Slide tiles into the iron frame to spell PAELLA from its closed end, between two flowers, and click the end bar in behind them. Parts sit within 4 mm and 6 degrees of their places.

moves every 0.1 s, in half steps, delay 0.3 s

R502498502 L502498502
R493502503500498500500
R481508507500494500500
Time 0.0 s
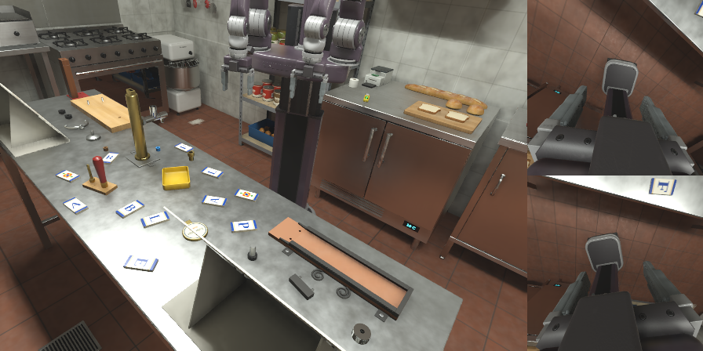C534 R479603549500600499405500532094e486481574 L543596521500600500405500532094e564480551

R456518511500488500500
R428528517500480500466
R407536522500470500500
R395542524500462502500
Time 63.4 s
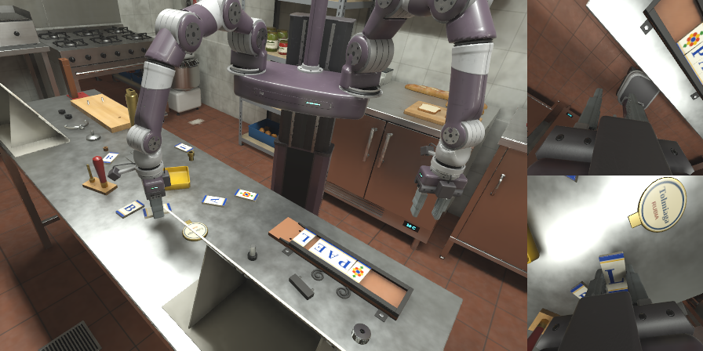C534 R433648421500600499540499408036e452535454 L613627404500600500401500512043e601507433

R605484501500600498500
R599488502500600498500
R597492503500600500500
R595494501500600500500
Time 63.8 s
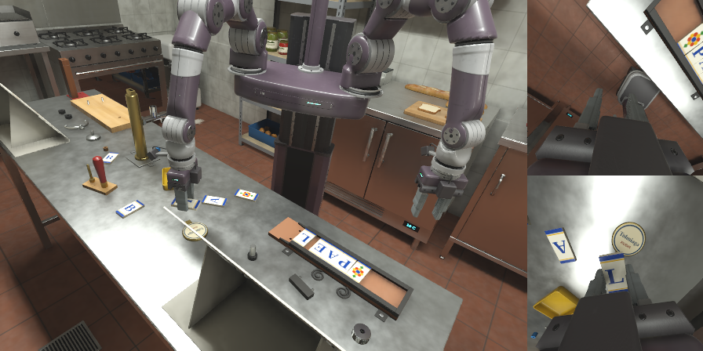C534 R459641421499600500466500406036e469523452 L613627404500600500401500512043e601507433

R597498501500600500500
R597502501500600500500
R599506504500600500500
R601508502498598498500
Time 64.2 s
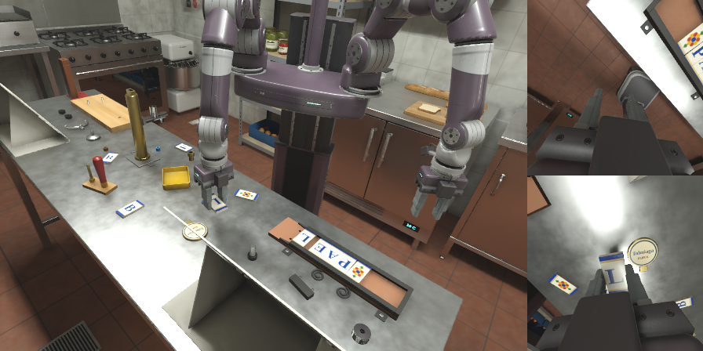C534 R476641421499600500417499444036e479521450 L613627404500600500401500512043e600507433

R607512501498598498500
R611514502500596500500
R605514503500580500500
R591510502498562498500
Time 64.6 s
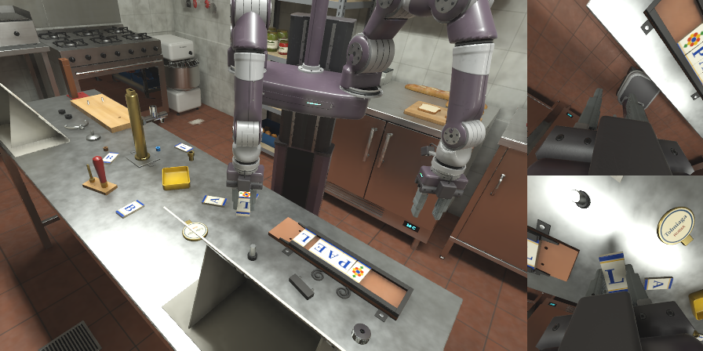C534 R497642421499600500401499512036e494521449 L613627404500600500401500512043e600507433

R565506500498542498500
R540504502498524498500
R518502503
R504500503500504500500
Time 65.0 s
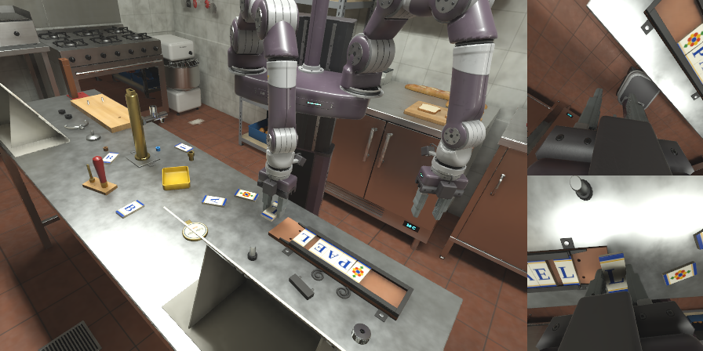C534 R519645421500600500422499562036e510526450 L613627404500600500401500512043e600507433

R500498502
R500498502500500500500
hold
hold
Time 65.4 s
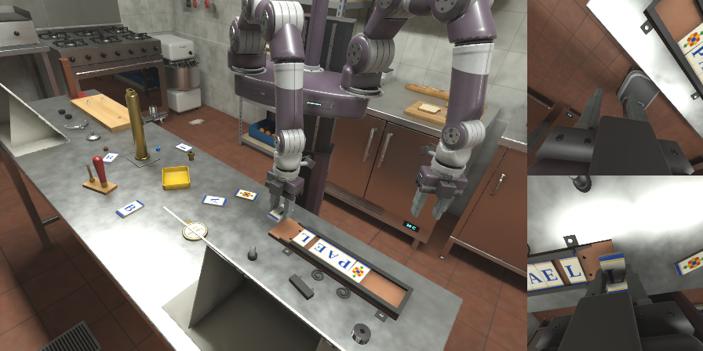C534 R521646421500600500425500566036e512526451 L613627404500600500401500512043e600507433

R504502499
R511510492
R518522487
R521532483
R514536488
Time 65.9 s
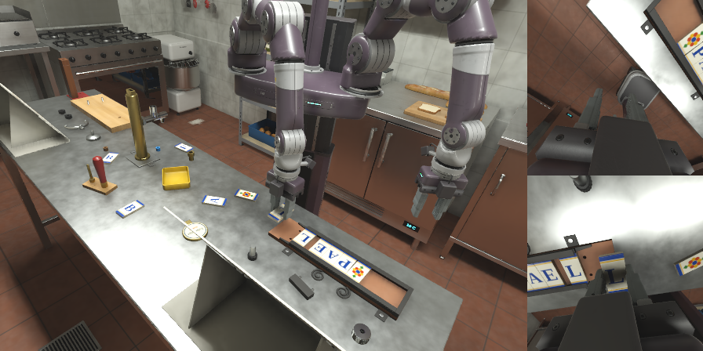C534 R522646420500600500425500566036e513528450 L613627404500600500401500512043e600507433

R507532495
R502522500
R500512502498502500510
R500504502498502500507
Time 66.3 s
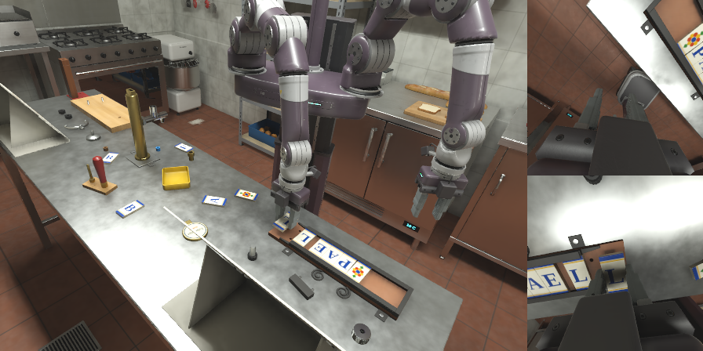C534 R526652417500600501425499566036e515534449 L613627404500600500401500512043e600507433

hold
hold
hold
R504498499
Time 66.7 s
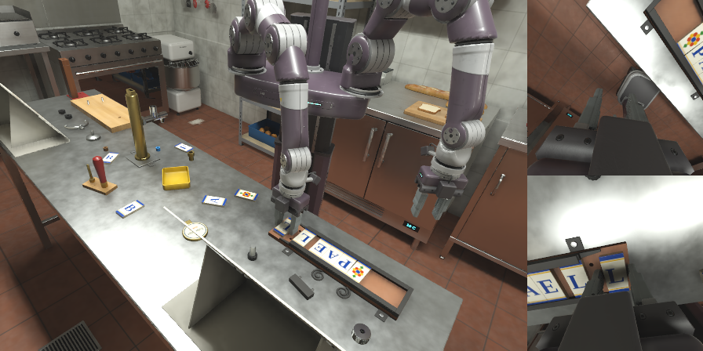C534 R526656417500600500425500567043e515538448 L613627404500600500401500512043e600507433

R511496492
R524496479
R533498469
R541498462
R542498462
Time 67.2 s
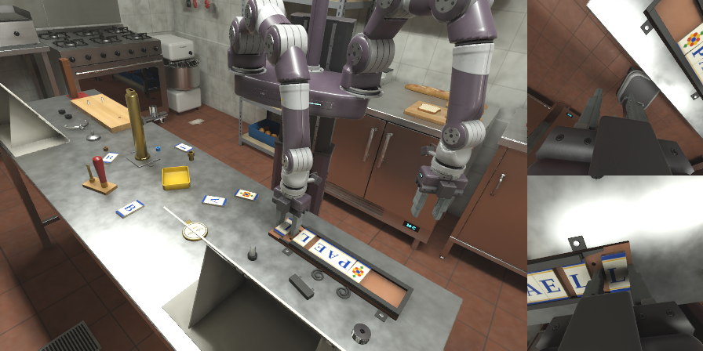C534 R528656416500600500425500567043e516538448 L613627404500600500401500512043e600507433

R535498469
R521498481
R509498493
hold
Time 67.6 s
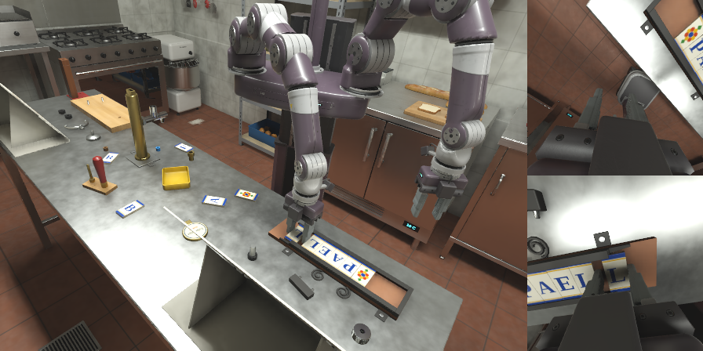C534 R536655408500600500425500567043e519543448 L613627404500600500401500512043e600507433

hold
R500490502 L485500508500502500500
R495478503 L466502513500506500500
R483456503500504500500 L436506520500514500500
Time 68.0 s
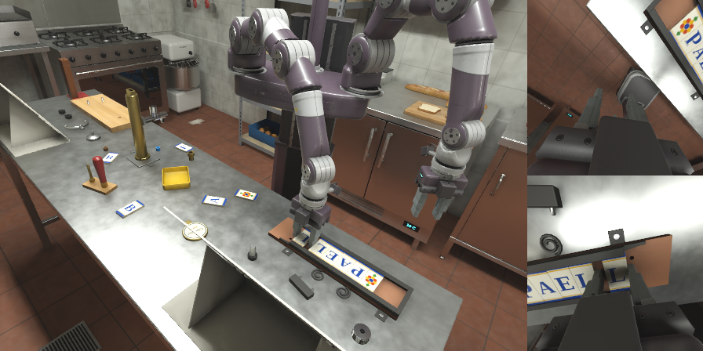C534 R539655405500600500425500567043e520546448 L613627404500600500401500512043e600507433

R465440506500510500500 L408508528500522500517
R432442509500518500500 L389510535500528500500
R401454513500524500500 L378512539500534500500
R386464514502528500500 L374514539500538502500
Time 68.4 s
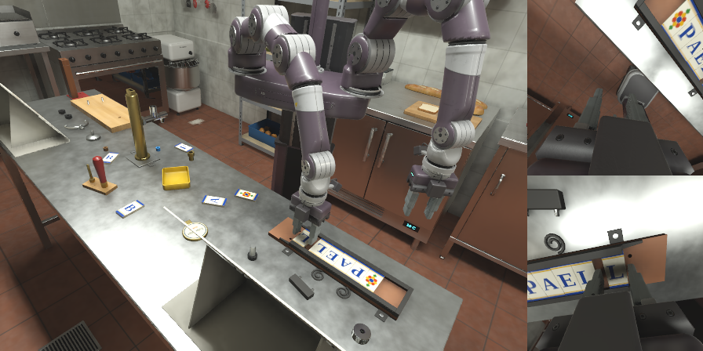C534 R537649406500600500427500568043e518537448 L604628407500600500402500519044e593506432

R382470516502530500500 L376514539500542502500
R382474516502532500500 L378514539500544502500
R382474516500534502500 L376514539500546502500
R380474515500534502500 L376514539500548502500
